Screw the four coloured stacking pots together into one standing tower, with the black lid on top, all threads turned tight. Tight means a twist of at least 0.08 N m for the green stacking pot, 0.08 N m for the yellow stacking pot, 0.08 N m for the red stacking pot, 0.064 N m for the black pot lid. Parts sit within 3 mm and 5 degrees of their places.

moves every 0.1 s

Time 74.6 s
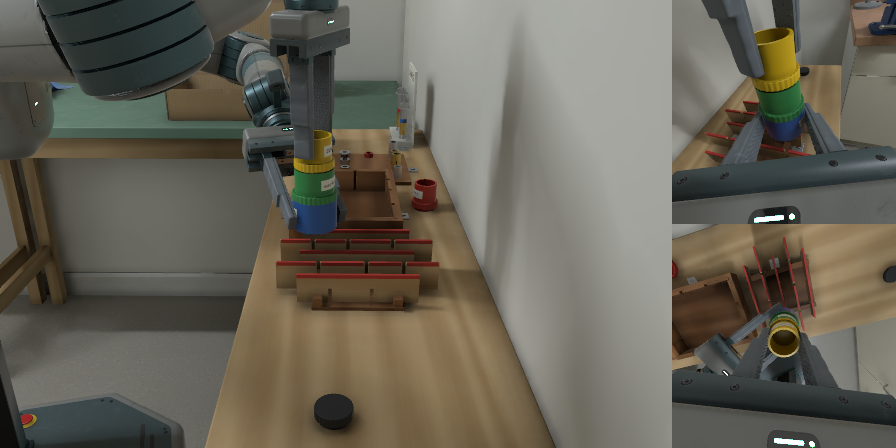C525 R493563443500600500464500407045e461512366 L494586440531541414406500466059e451555580

R499499501500501500500
R499499501500510500497
R499499501500521500500
R499499501500534500500
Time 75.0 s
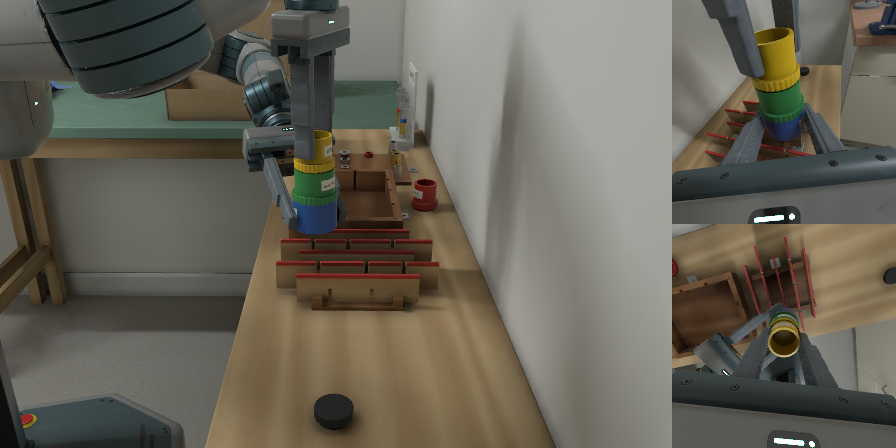C525 R493563443500600500458500409045e461512366 L494586440531541414406500466059e451555580

R498499501500550500500
R498499501500562500500e499495500
R498499501500570500500
R498499501500574500500
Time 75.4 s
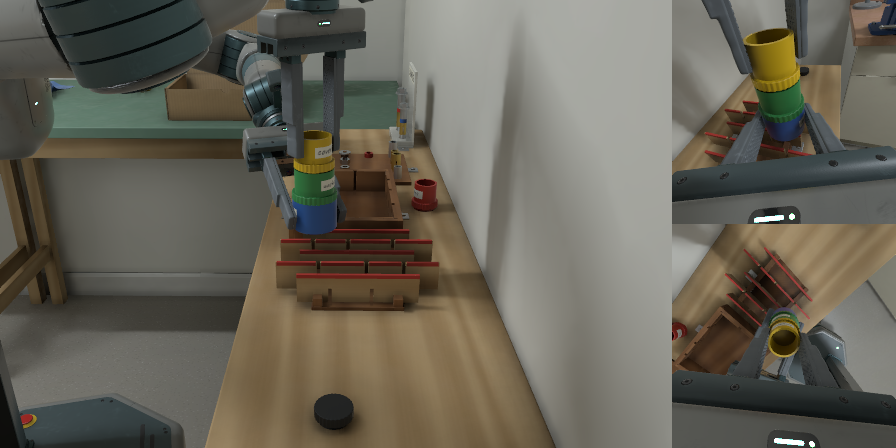C525 R493563443500600500414500449045e461511366 L494586440531541414406499466059e451555580

R499499501500575500500
R499499501500576500500e499494500
R499499501500576500500
R498499501500576500500
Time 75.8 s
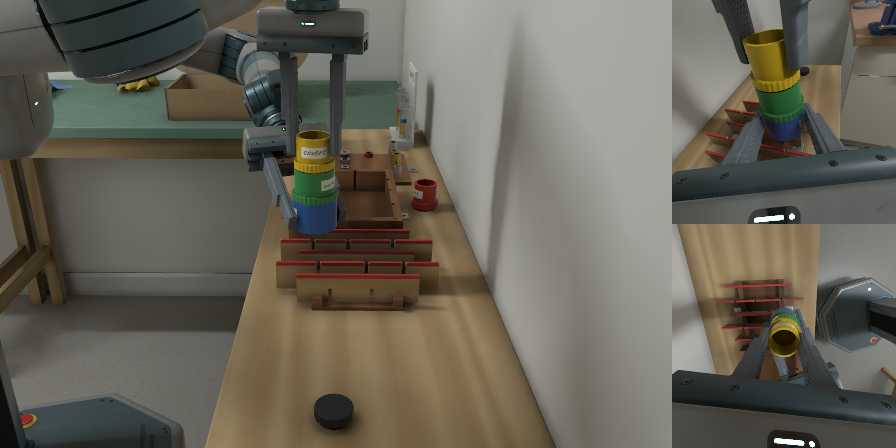C525 R493563443500600500404500529045e461509366 L494586440531541414406499466059e451555580

R498499501500576500500
R498499501500576500500e499495500
R498499501501576500500
R498499501501576500500
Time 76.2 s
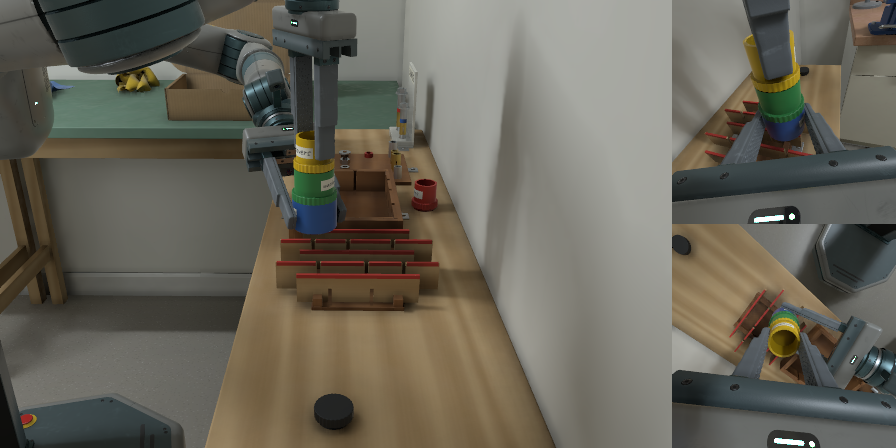C525 R493563443500600500457500591045e460507366 L494586440531541414406500466059e451555580

R498499501501576500500e499495501
R499499501500576500500
R499499501500575500500
R499499502500575500500e500493502
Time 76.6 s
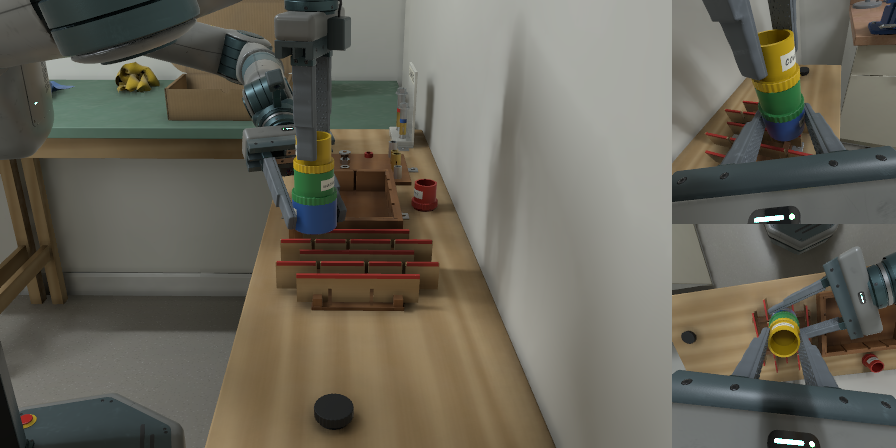C525 R493563443500600500538500592045e459506366 L494586440531541414406500466059e451555580

R499499502501576500500
R498499501501575500500
R498499501501567500500
R498499501500556500500e499495500
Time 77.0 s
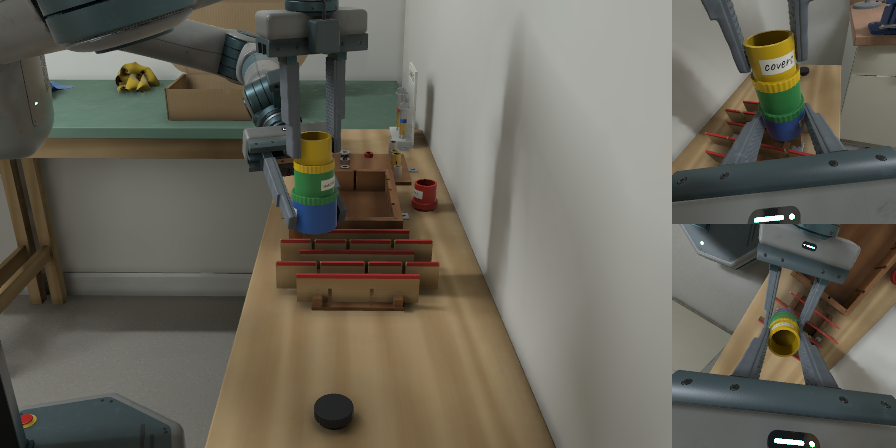C525 R493563443500600500593500536045e459504366 L494586440531541414406500466059e451555580

R499499501500537500500
R499499501500520500505
hold
R499499501
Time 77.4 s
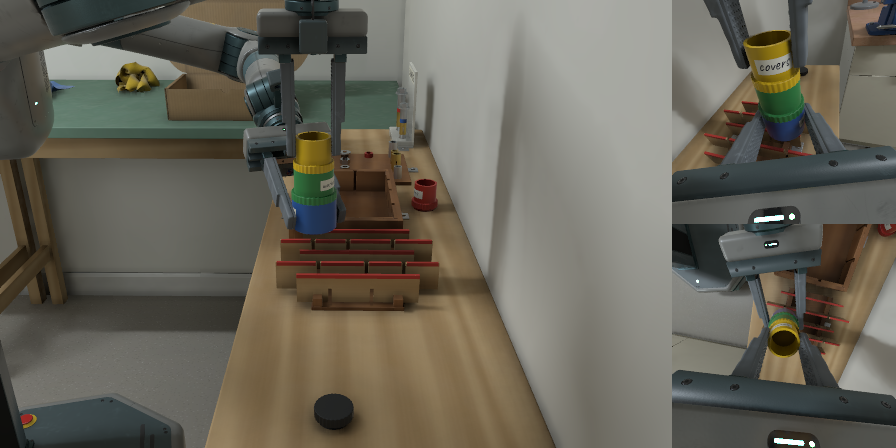C525 R493563443500600500600500506045e459503366 L494586439530541414406499467059e451554580

hold
hold
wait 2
R499498501500502499515
R499496501
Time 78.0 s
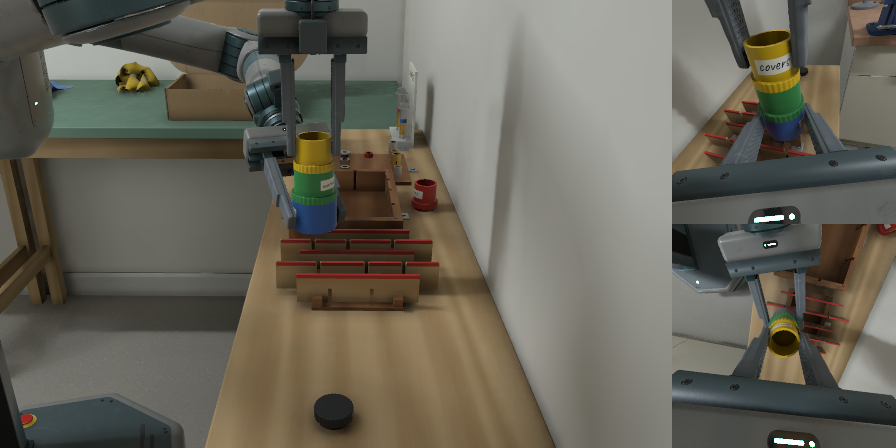C525 R493563443500600500600500505050e459503366 L494586440530541414406499467059e451554580

R499492501500501500500
R498487501500497500500
R500478502500486500500
R501472504500472500500
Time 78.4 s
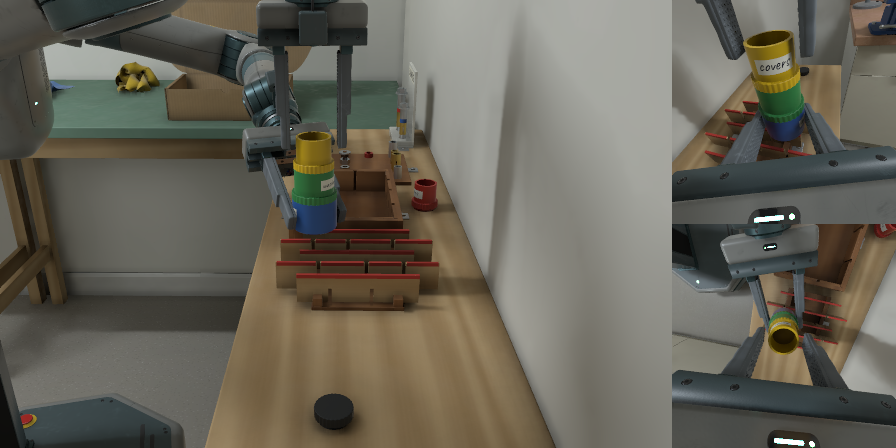C525 R493560443500600500600500508060e459501366 L494586440531541414406500466059e451555580

R506475511501455500500
R511483518501442500500e515496519
R517492526501434500500e521498526
R522498532501430500500
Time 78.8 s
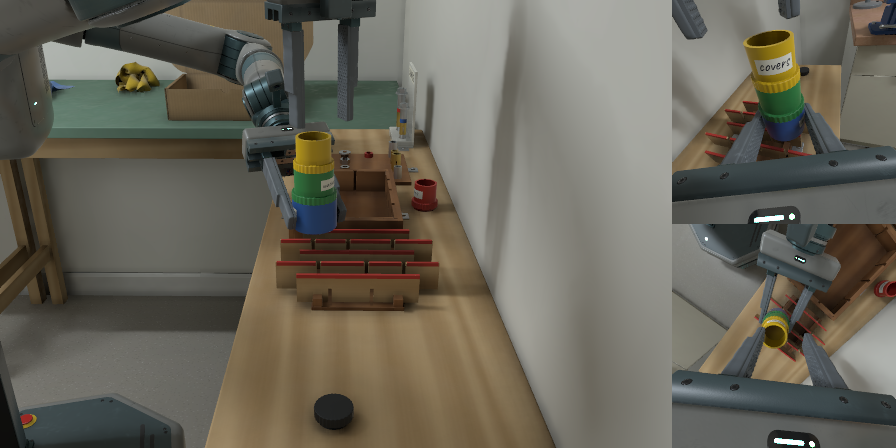C525 R496554447499600501580500560060e462500371 L494586440531541414406500466059e451555580

R524502536501429501500
R525506537501428501500
R526513537500428501500
R526519537500428500500e527511541
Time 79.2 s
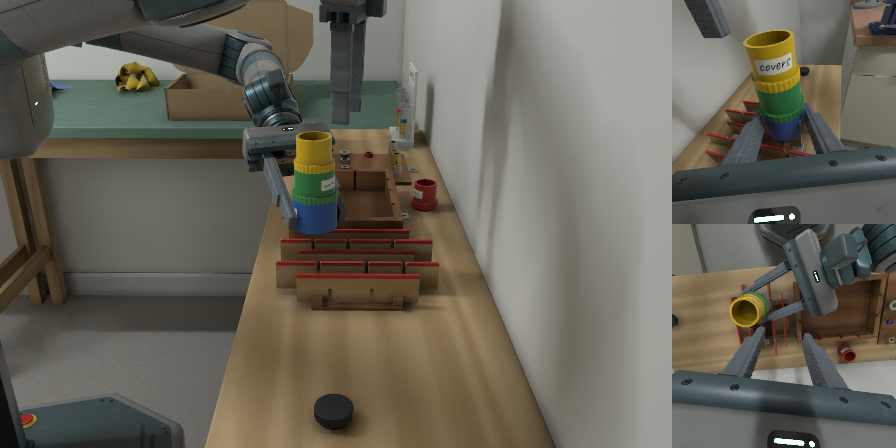C525 R504555459497600500514500599060e471502382 L494586440531541414406500466059e451555580

R526524537500428500500
R526526537501428500500
R526528537500428500500
R527529537500428500500
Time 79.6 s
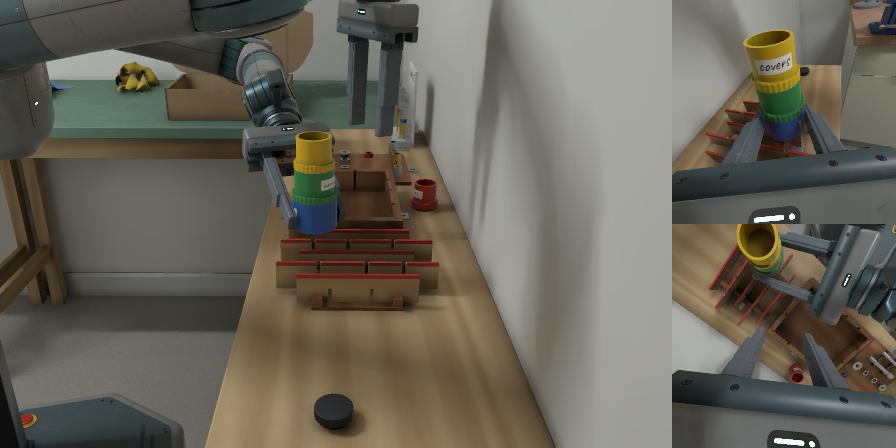C525 R513564470497600498440499580060e479506396 L494586440531541414406500466059e451555580

R527530537500428500500
R527530537499428500500
R527530537499428500500e515516545
R527529537499428499500
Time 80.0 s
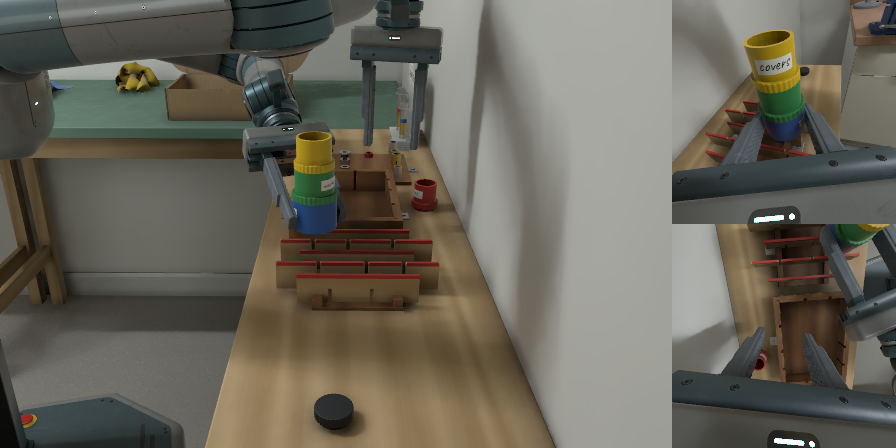C525 R522574482498600495401499513060e485513410 L494586440531541414406500466059e451555579

R528529537499428499500
R528529537500428499500
R528529537500428499500
R527529537500429498500
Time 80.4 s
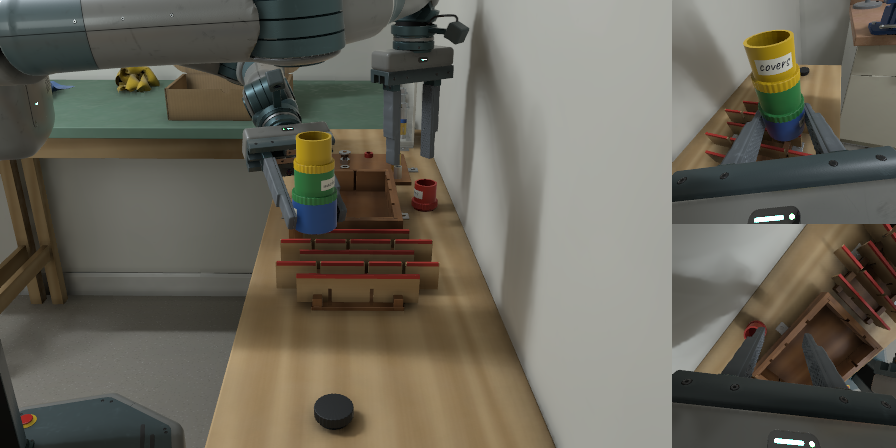C525 R531583494502600495421499439060e488518423 L494586440531541414406500466059e451555579

R524525534500430498500
R520521530500435498500
R515514521500449498500
R508509513500465499500
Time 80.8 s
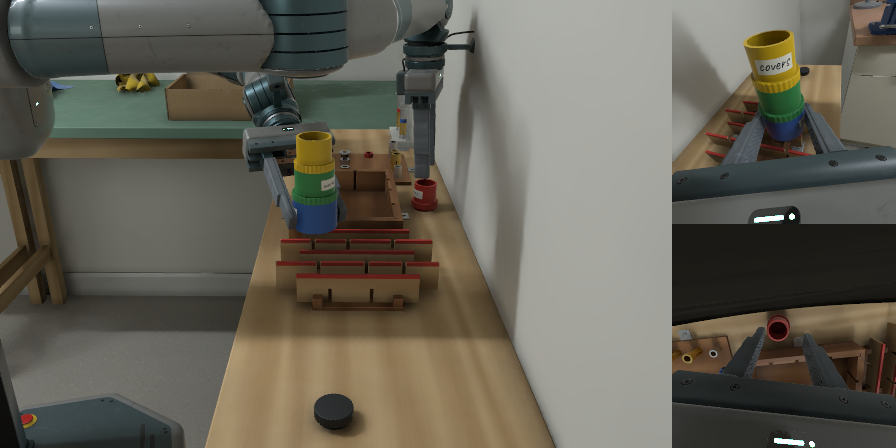C525 R539591504506600498481499402060e489522432 L494586440531541414406500466059e451555579

R504504507500481499500
R501501503500491499500
hold
hold
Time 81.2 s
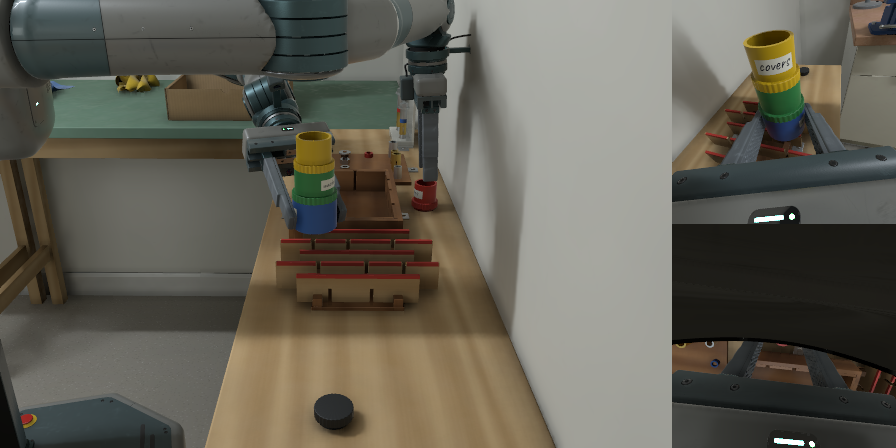C525 R540592505507600499498500400060e489523434 L494586440531541414406500466059e451555579

hold
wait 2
R498502501
R497507501
R497517501
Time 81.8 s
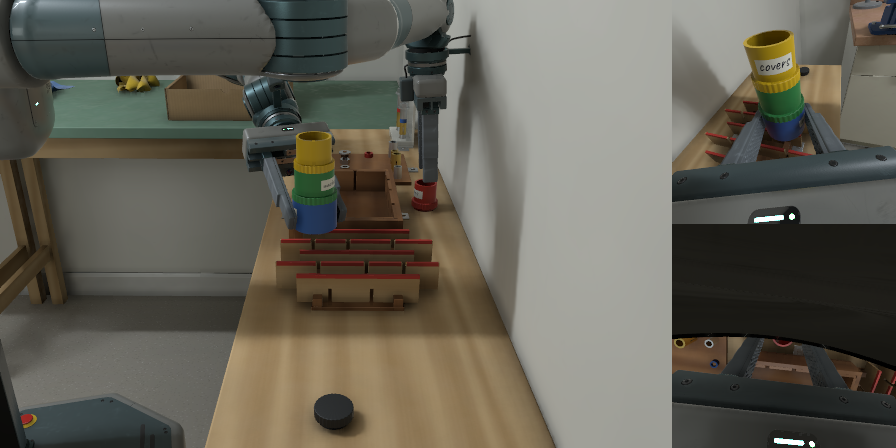C525 R540593505507600499498500400060e489524434 L494586440531541414406500466059e451555579

R497524501
R498524500
R498519500
R499510500
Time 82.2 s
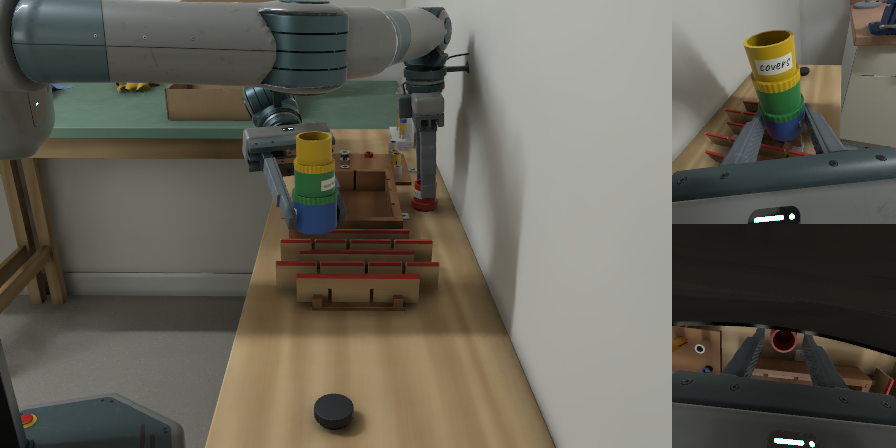C525 R540600505507600499498500400060e489528434 L494586440531541414406500466059e451555579

hold
R499501501
hold
R498499501500500500475
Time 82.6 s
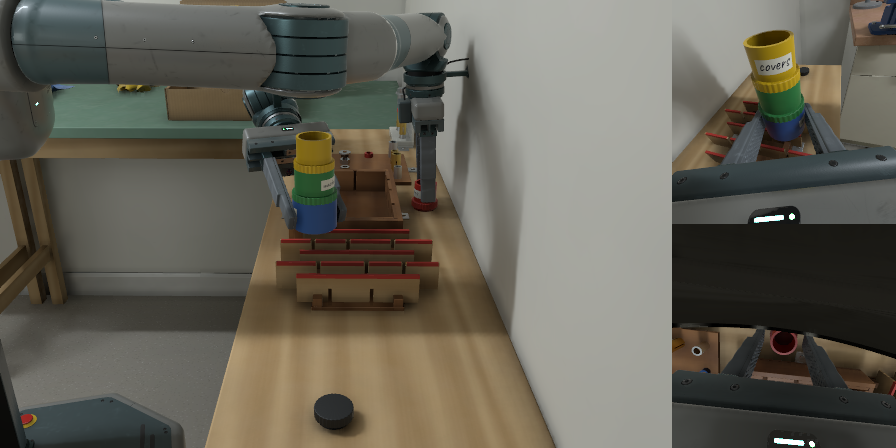C525 R540602505507600499498500400060e489528434 L494586440531541414406500466059e451555579

hold
hold
R499499500500500500495
hold
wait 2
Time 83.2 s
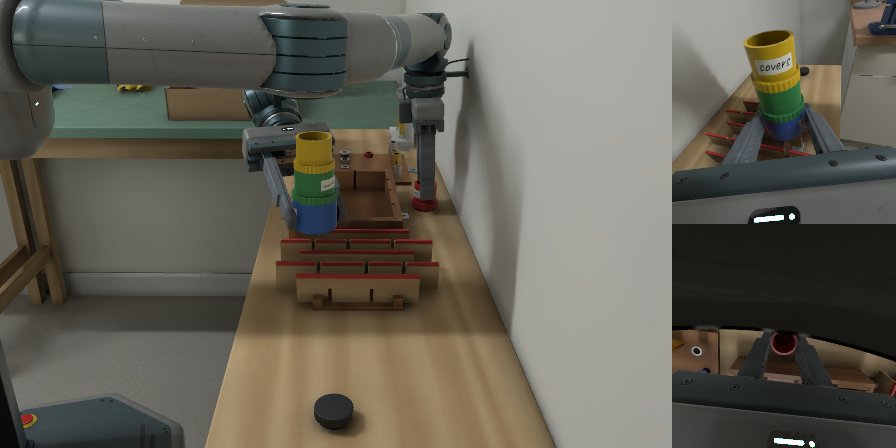C525 R540602505507600499498500400038e489528434 L494586440531541414406500466059e451555579

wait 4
R499496500
R499491500500499500500
R498475500500497500500
R497457500500494500500
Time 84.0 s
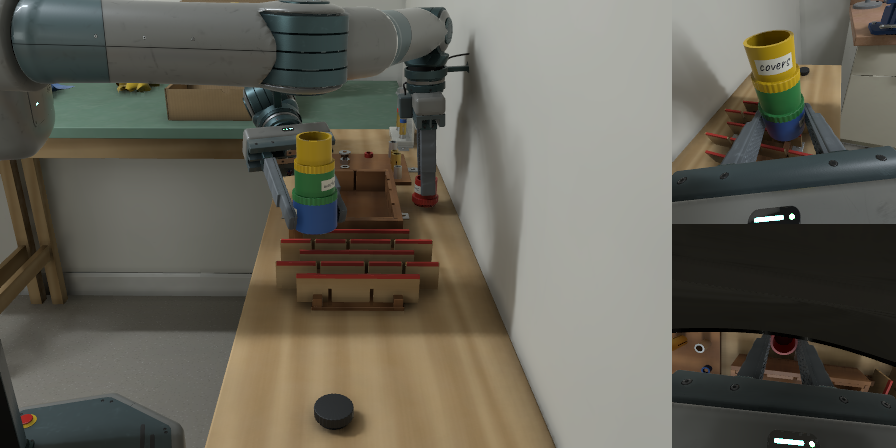C525 R540598505507600500499500400038e489527434 L494586440531541414406500466059e451555579

R494437496500491500500
R490422490500488500500
R483413480500487500500
R477410471500486500500
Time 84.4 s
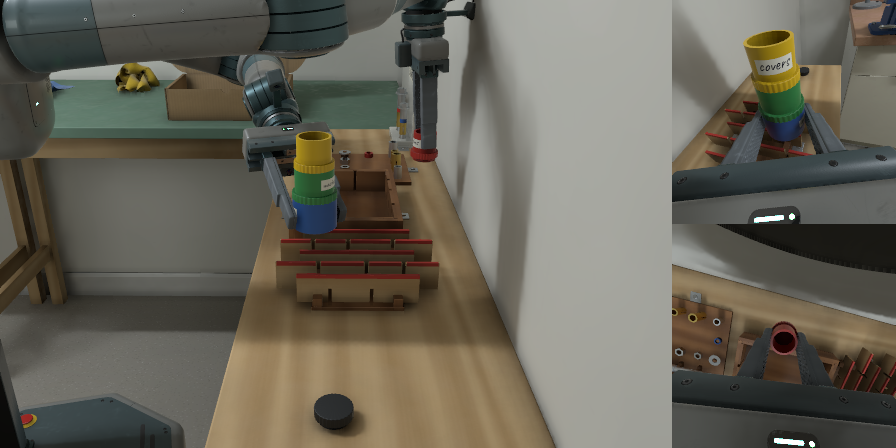C525 R537574501507600501512500401038e488516429 L494586440531541414406500466059e451555579

R471412464500486500500e489454463
R468418460500486501500
R466433458499486501500
R465451457499486501500
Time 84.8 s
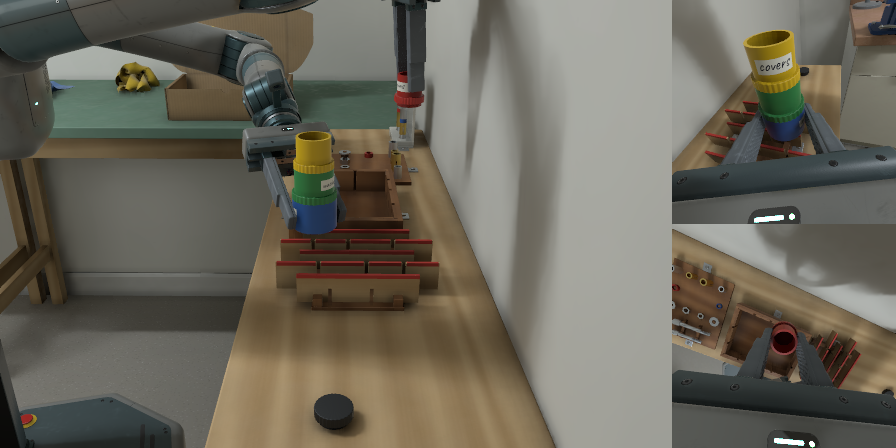C525 R527550489507600502527500404038e484502415 L494586440531541414406500466059e451555579

R465471457499486501500
R465485457500486501500
R465494457500485501500
R465497458500485501500
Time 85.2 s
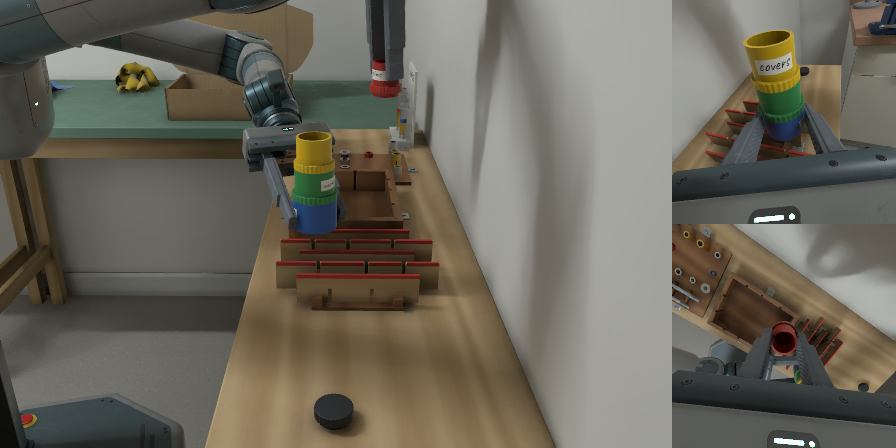C525 R517545475507600504542500409038e479500400 L494586440531541414406500466059e451555579

R465498458499486501500
R465499458499486501500e479506455
R465499458499486500500
R465499458500486500500
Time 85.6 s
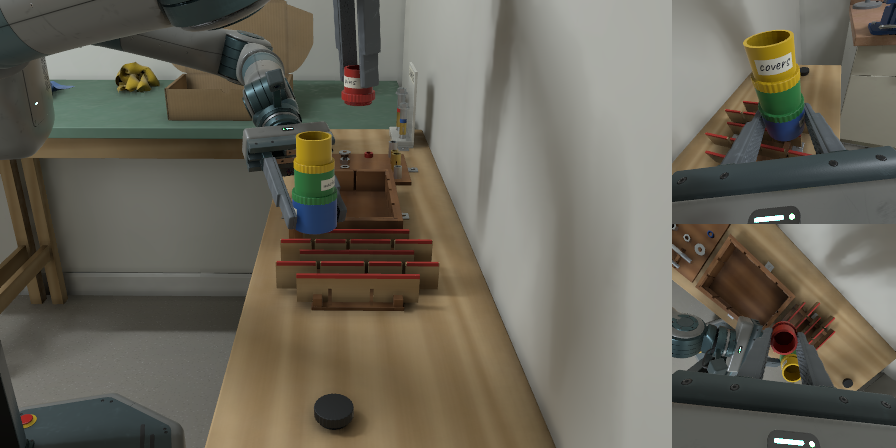C525 R506544461507600504556500417038e473502385 L494586440531541414406500466059e451555580

R465499458500486501500
R466500458500486501500
R469500463499486501500
R474499469499487501500
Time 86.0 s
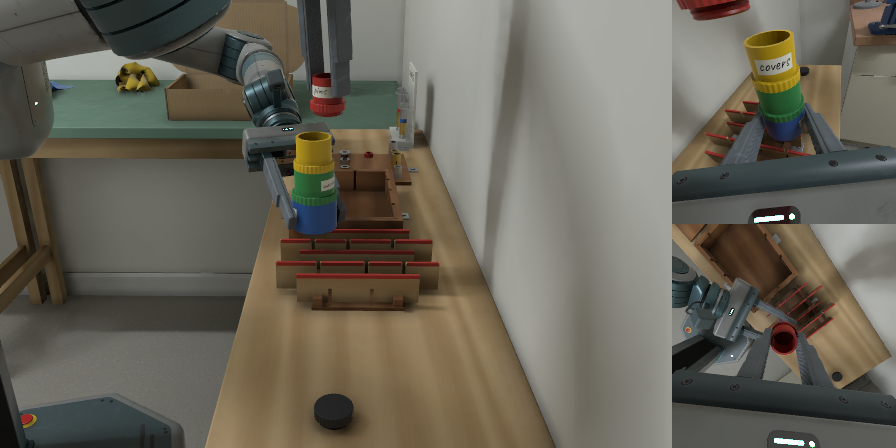C525 R496545448506600505568500427038e464505371 L494586439531541414406500466059e451555580

R481499478499490500500
R488499487500493500500
R493499494
hold
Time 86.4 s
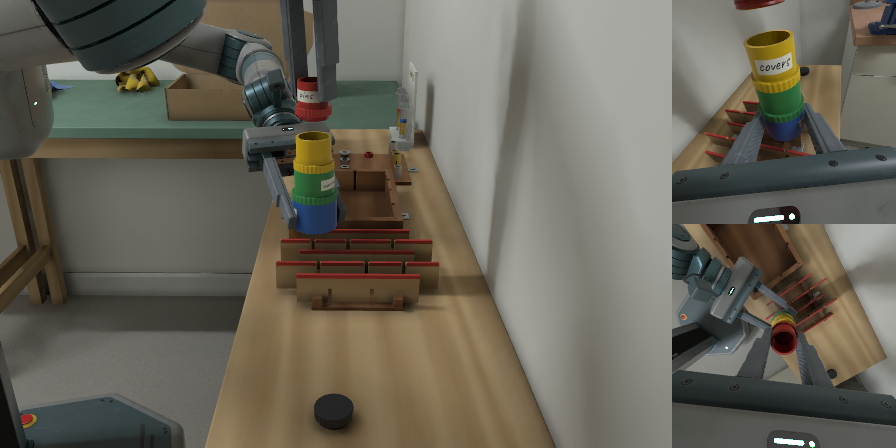C525 R493545443505600506574500432038e460507366 L494586440531541414406500466059e451555580

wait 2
R499500500
R499502500
R499506501
R499511501
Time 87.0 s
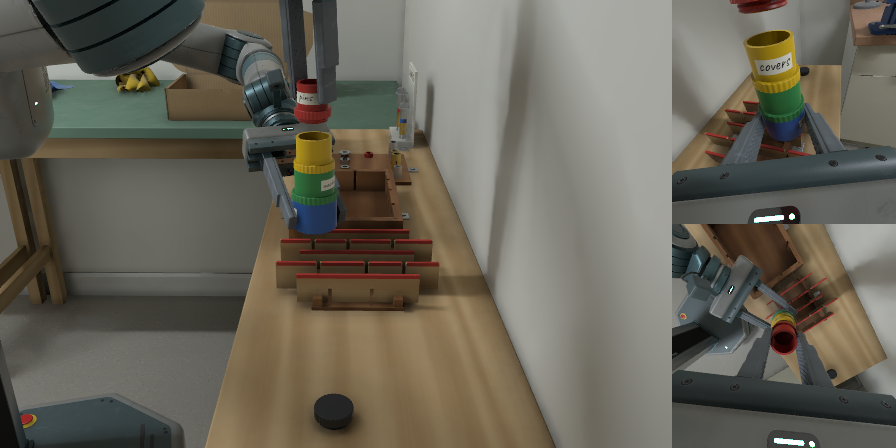C525 R493546443505600506574500432038e460507366 L494586440531541414406500466059e451555580

R499515501e499505498
R499516501
R498513501
R498508501500502500500
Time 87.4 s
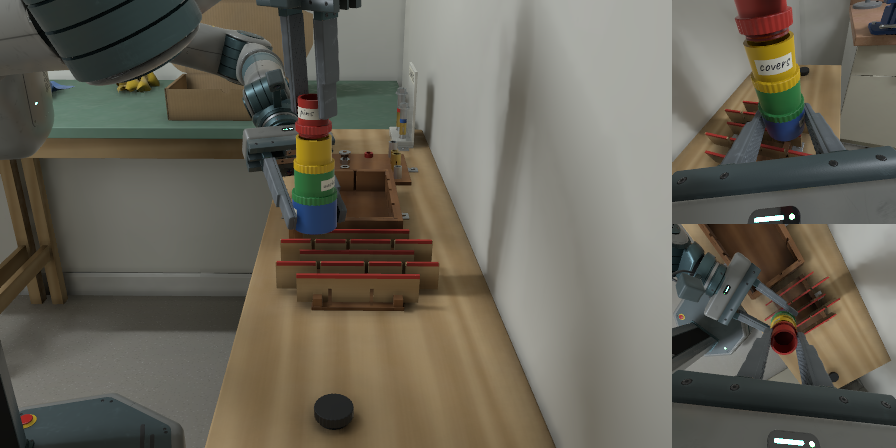C525 R493551443505600505574500432038e459509365 L494586440531541414406500466059e451555580

R499504501500512500500
R499501501500526500500
R499501501500545500500
R499500501500560500500e503493505
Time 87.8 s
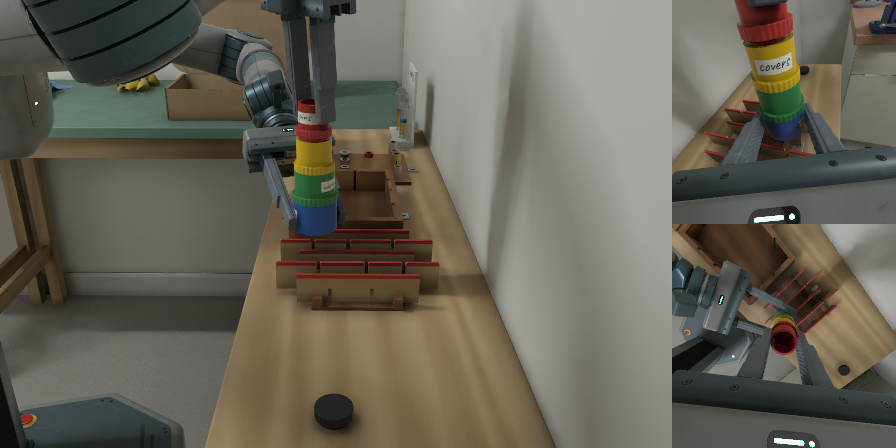C525 R493551443506600504557500418038e459509365 L494586440531541414406500466059e451555580

R499500500500569500500
R498500500500574500500
R498501500500576500500e505491508
R498501500500576500500
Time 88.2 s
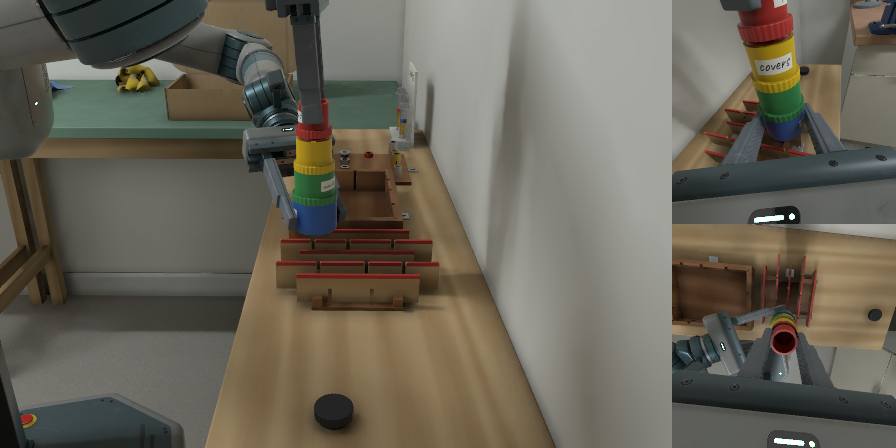C525 R493551443507600499483500402038e461506367 L494586440531541414406500466059e451555580

R498501500500576500500
R498501501500576500500e505492508
R498501501500577500500
R498501501500577500500e503492506
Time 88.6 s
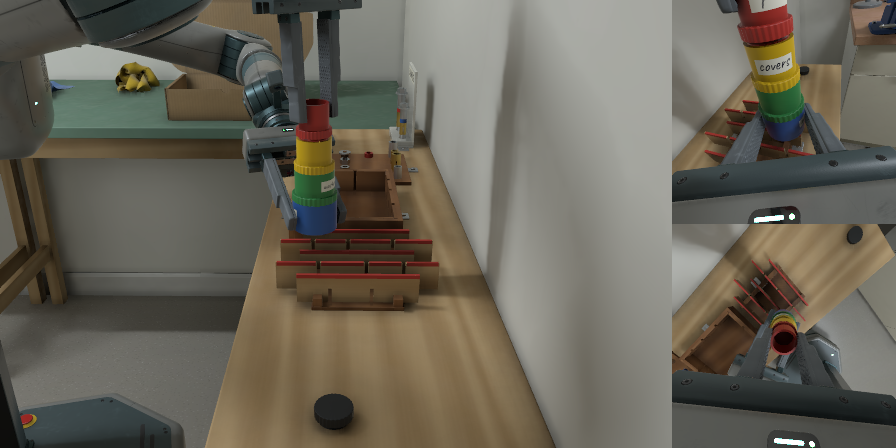C525 R493552443503600494416500446038e462503369 L494586440531541414406500466059e451555580

R497501501500577500500
R498501501500576500500e500493502
R497501501500576499500
R498501501500576499500
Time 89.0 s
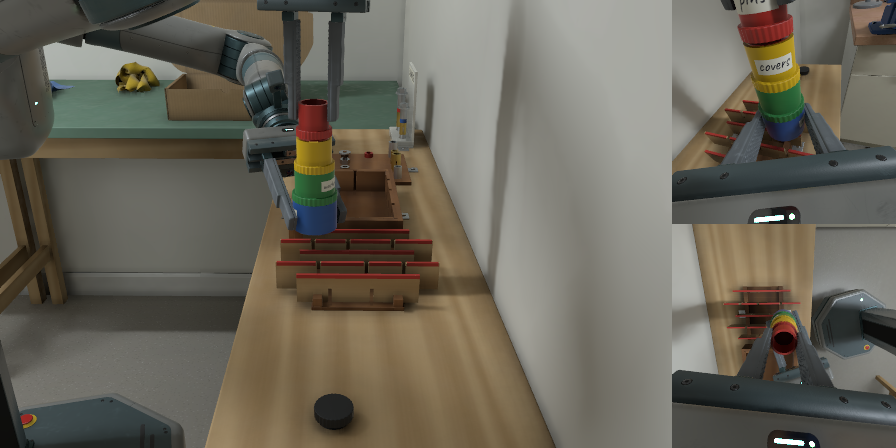C525 R493552443498600493404500526038e462500371 L494586440531541414406500466059e451555580

R498501501500577499500e496495497
R498501501500577500500
R498501502500577500500
R498501502500577500500e493495494
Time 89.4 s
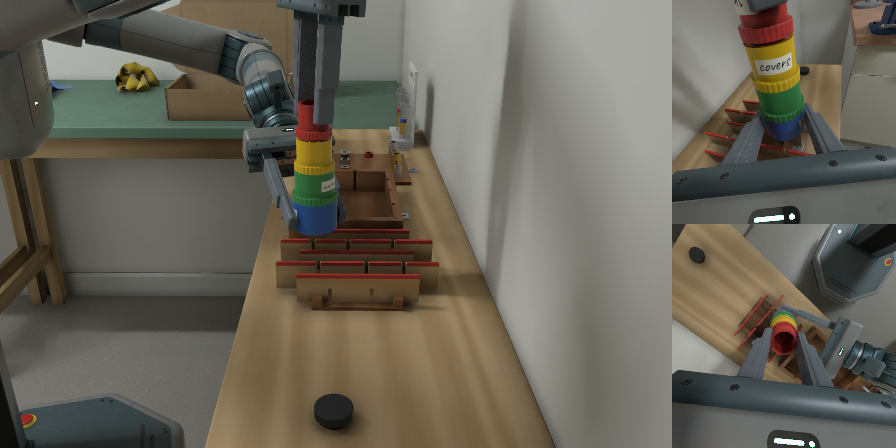C525 R493552443493600497455500589038e461498369 L494586440531541414406500466059e451555579

R498501502500576500500
R498501502500576500500
R498501502500576499500
R499501501500577500500e491496492
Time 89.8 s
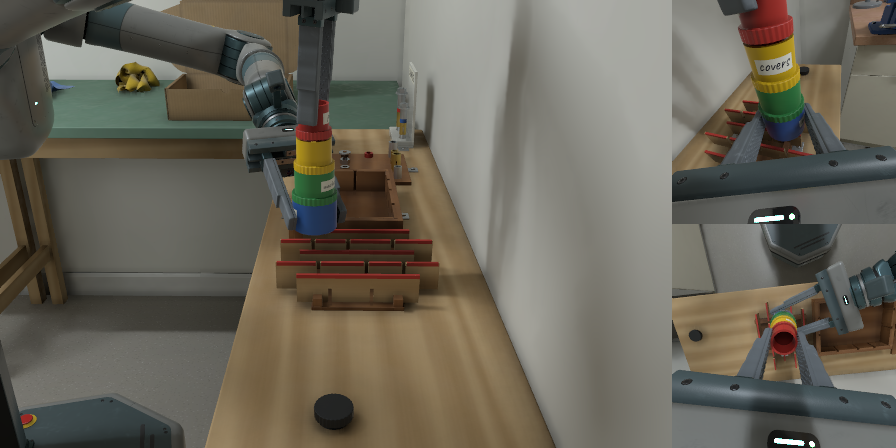C525 R492552443493600503536500593038e458497367 L494586440531541414406500466059e451555580

R499501501500577500500
R499501501500575500500
R499501501500566500500
R499501501500553500500e495496497
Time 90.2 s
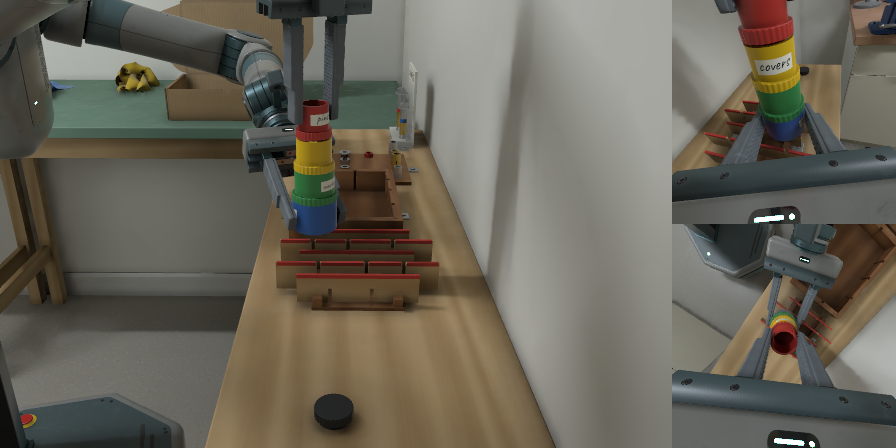C525 R493552443497600507592500538038e455495364 L494586439531541414406500466059e451555580

R499501501500535500500
hold
hold
hold
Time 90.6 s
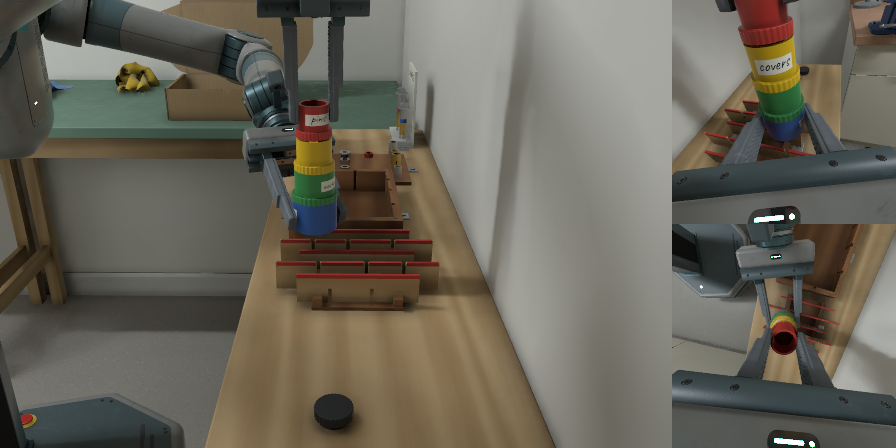C525 R493552443499600507600500510038e454494364 L494586440531541414406500466059e451555580

hold
hold
R498501501500498500512
R498501501500494500500
R498501501500483500500
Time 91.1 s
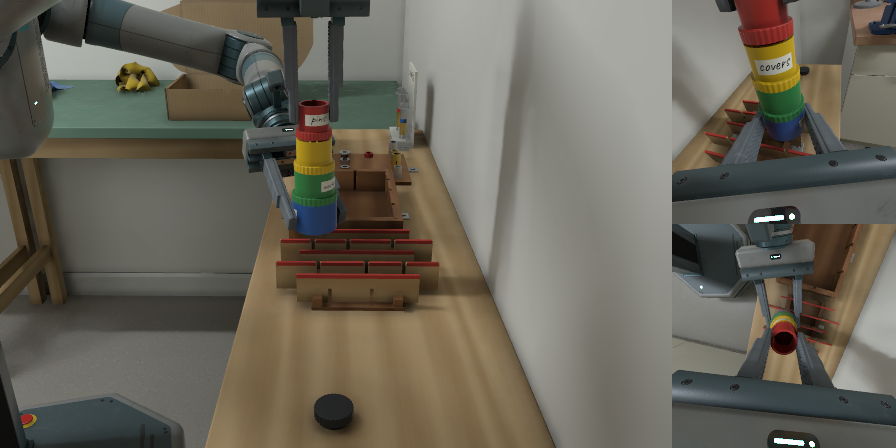C525 R493552443499600507599500511038e454494364 L494586440531541414406500466059e451555580

R498501501499469500500
R498500501499452500500e507504505
R498498500499438499500
R498498500498430498500
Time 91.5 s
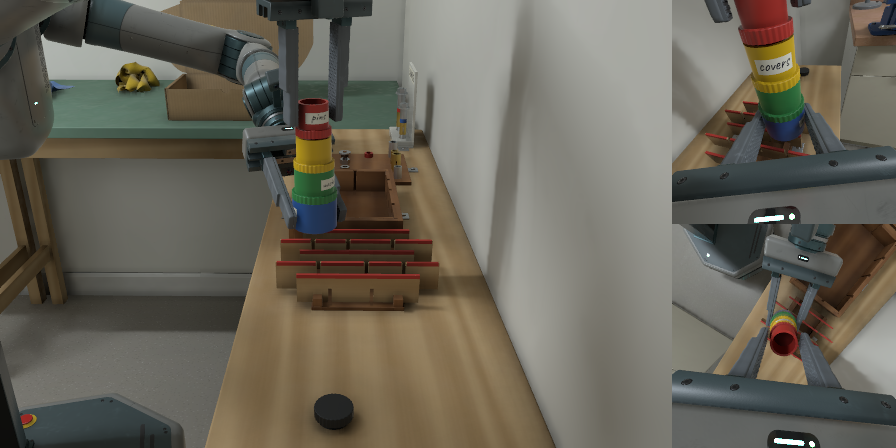C525 R493552443497600505585500552050e455495365 L494585439531541414406500466059e451555580

R498498500498426497500e509504508
R499498500498425497500
R499498501499424497500
R499498501500424497500e505506503
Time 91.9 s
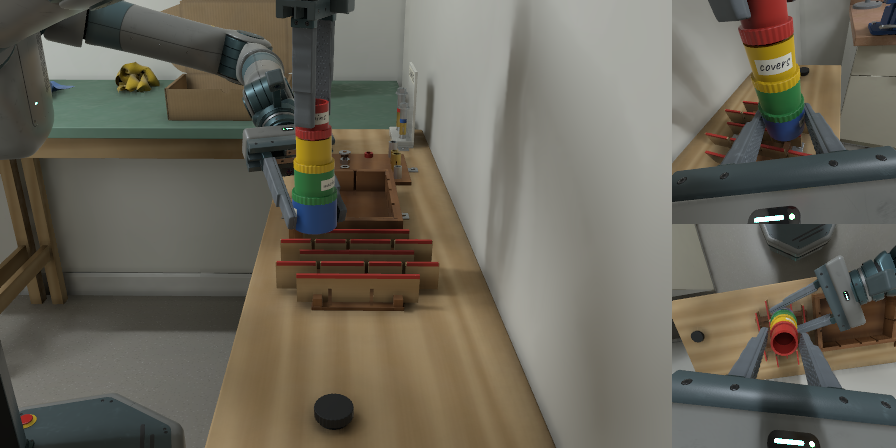C525 R493552443497600501520500598050e458497367 L494586440531541414406500466059e451555580

R499498501500424497500
R499498501501424498500
R499499501501424498500e503508501
R499499501500424499500
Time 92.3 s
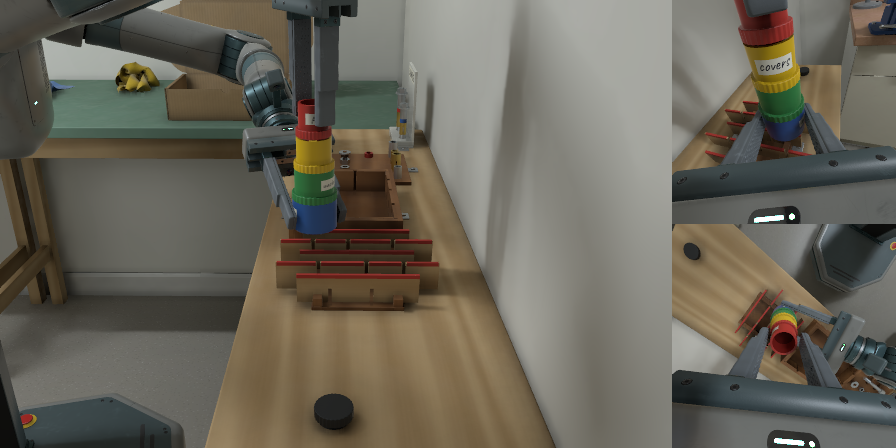C525 R493552443500600500441500581050e459499367 L494586440531541414406500466059e451555580

R499499501500425499500
R498499501500425500500
R498499501500424500500e503508501
R499499500500424500500
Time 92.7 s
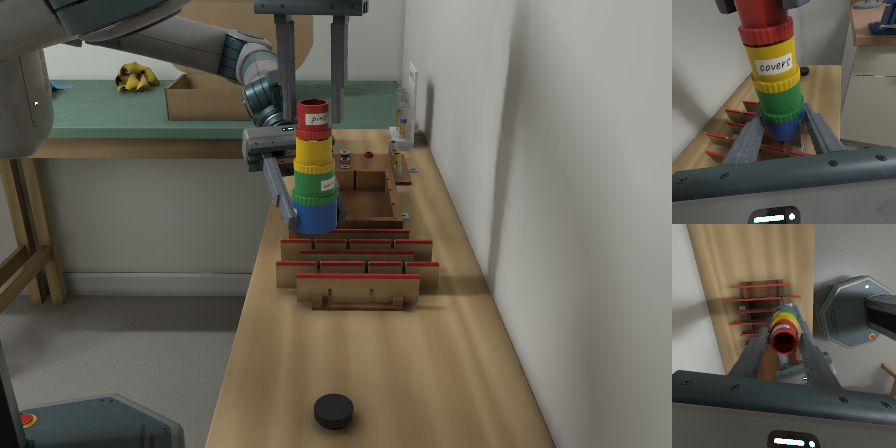C525 R493552443500600500401500511050e460502367 L494586440531541414406500466059e451555580

R499499500500424500500
R499499501500424500500e504507502
R498499501500426500500
R498499501500434500500
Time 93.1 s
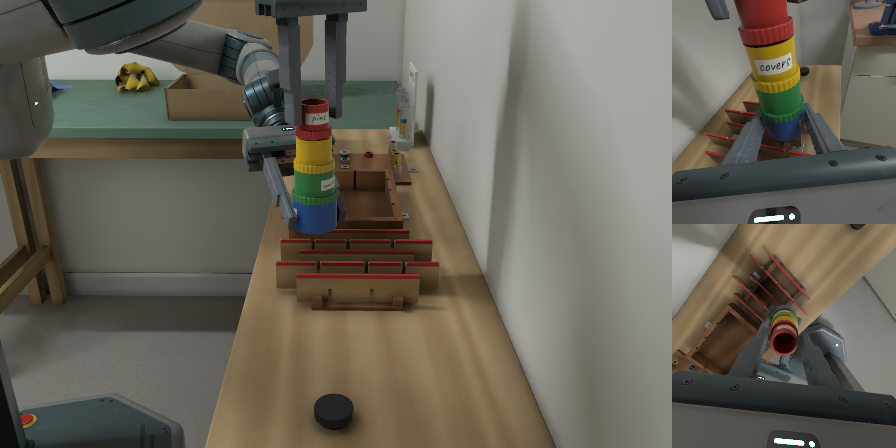C525 R493552443500600501419500441050e460504367 L494586440531541414406500466059e451555580

R498499501500445500485
hold
R499499501500487500500
R499498501500502500500
